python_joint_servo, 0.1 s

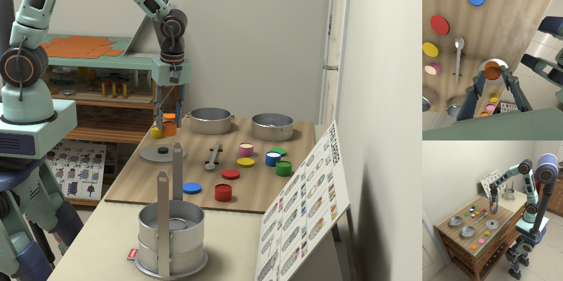R joints -11 15 1 122 10 47 61, 390 114 992, -8 12 -99, -83 -55 0, 43. Torso joints 387. Base. Camera 748 -1457 1552, -14 92 -36, 99 16 2
arm.servo_j([-0.189, 0.265, 0.021, 2.124, 0.178, 0.817, 1.066])
arm.gripper.move(0.043)
torso.move(0.387)
base.move(0.000, 0.000, 0.000)

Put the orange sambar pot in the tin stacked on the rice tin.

arm.servo_j([-0.094, 0.241, -0.033, 2.141, 0.183, 0.839, 0.979])
arm.gripper.move(0.037)
